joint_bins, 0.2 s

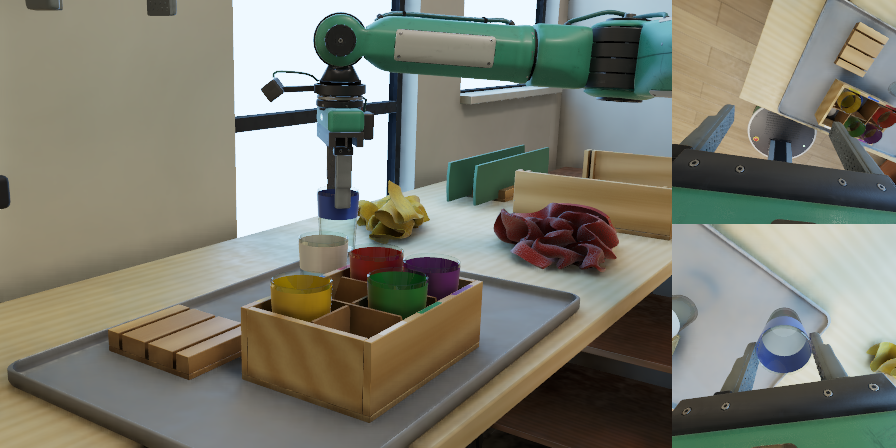R joints 83 57 -79 79 85 -94 -10, 660 -456 116, 0 0 -100, 53 -85 0, 58. L joints 119 25 -98 84 116 -97 59, 603 91 355, 0 0 -100, 0 -100 0, 110. Torso joints 551. Base. Camera 255 534 331, 37 -90 -23, -92 -38 1

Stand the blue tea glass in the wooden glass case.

138 127 132 135 133 114 135 120 128 128 128 128 128 128 128 255 128 128 128 128
